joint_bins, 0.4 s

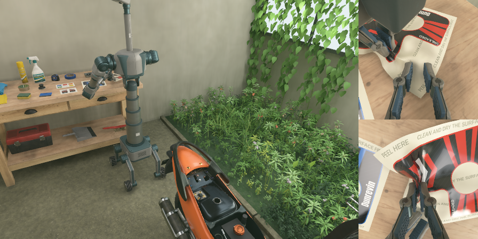R joints 62 6 -64 72 -131 93 37, 565 23 352, 17 5 -98, 32 -95 0, 4. L joints 23 23 -44 114 -159 61 15, 494 4 339, 61 -49 -62, -63 -77 0, 21. Torso joints 411. Base. Camera -1956 770 1332, 72 -48 -51, -54 -84 4

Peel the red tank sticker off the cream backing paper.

131 126 129 124 132 133 126 43 128 128 128 128 128 128 128 54 128 128 128 128
